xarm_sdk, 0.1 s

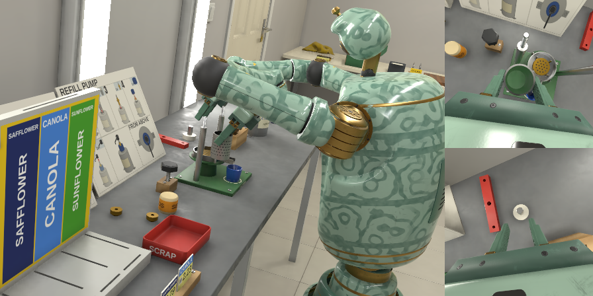R 707 -239 103, 46 1 -89, 2 -100 0, 41. L 466 81 156, 50 11 -86, 19 -98 -2, 56. Base. Camera -174 1468 639, 40 -86 -32, -88 -46 15
right.set_servo_cartesian([706.7, -239.5, 103.0, -179.8, -27.6, 0.9])
right.set_gripper_position(317)
left.set_servo_cartesian([465.9, 81.3, 155.8, -178.9, -31.0, 10.2])
left.set_gripper_position(430)
base.move(0.0, 0.0, 0.0)

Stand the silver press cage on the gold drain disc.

right.set_servo_cartesian([718.5, -241.4, 94.3, -179.8, -27.6, 0.6])
left.set_servo_cartesian([483.3, 42.2, 159.2, -179.8, -31.0, 5.0])
left.set_gripper_position(355)
base.move(0.0, -0.2, 0.0)
